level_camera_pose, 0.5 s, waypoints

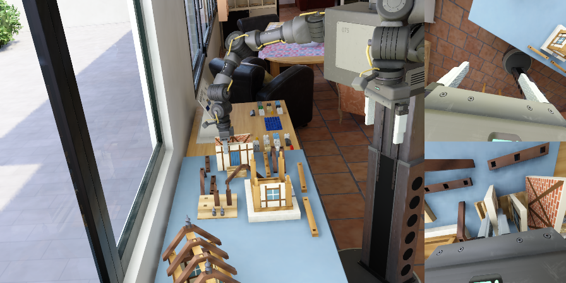R -20 867 1743, 1 100 0, -3 0 100, 12. L 376 438 927, 0 100 0, -21 0 98, 110. Base. Camera 978, -4 42 91, 100 10 0
R495717686501600500497500600012 L594610482500600500479500598110 B500500500

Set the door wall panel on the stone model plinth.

R498698682500600500491500600000
